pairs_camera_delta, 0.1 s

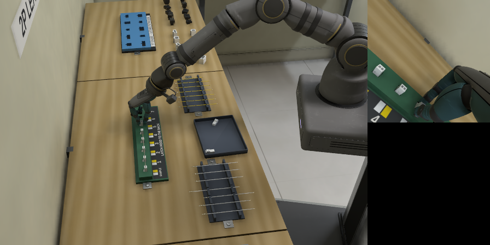R -134 -5 1295, 0 78 63, -100 4 -5, 1, tips 13 28 106, 14 45 106, 5 38 55. Base. Camera 1647, 0 -78 -63

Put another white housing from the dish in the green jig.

position x=+0 y=+1 z=+1 grip=+2 thumb thumb_x=+0 thumb_y=-2 thumb_z=-1 index index_x=-1 index_y=+4 index_z=+0 middle middle_x=+0 middle_y=+0 middle_z=+0 | base forward=+0 left=+0 turn_left=+0.0
